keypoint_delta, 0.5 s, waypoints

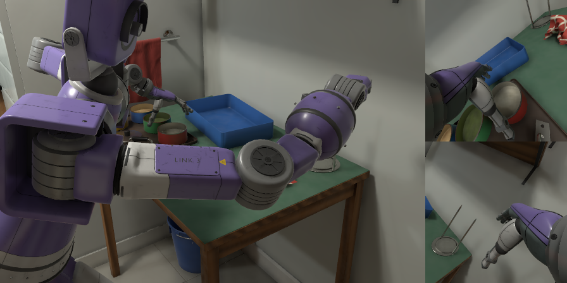R 341 396 1013, 27 82 50, 39 -57 72, 96, tips 15 -12 123, 21 106 124, 4 106 125, -13 107 122. L -168 589 1431, 11 99 5, -89 12 -45, 96, tips 17 31 114, 24 -130 110, 4 -120 123, -13 -118 118. Base. Camera 1461, -1 43 90, 100 2 0

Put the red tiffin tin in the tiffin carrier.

R500500500500500499500500499t500500500r500500500 L511517494t500500500i500500501m500500500r500500500 B500500500
